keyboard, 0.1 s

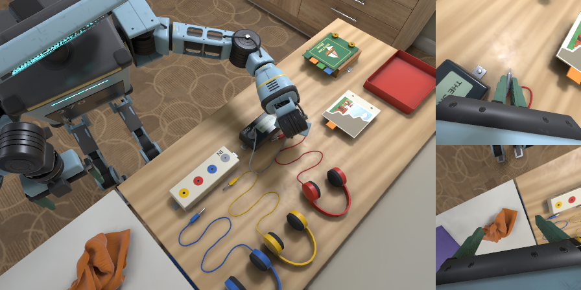R -354 641 250, 0 100 0, 84 0 54, 110. L 250 886 595, 23 82 53, 92 0 -40, 10. Base. Camera 902, -2 86 50, 100 3 0

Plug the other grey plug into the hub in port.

L> a1 r6 s1 k1 x10
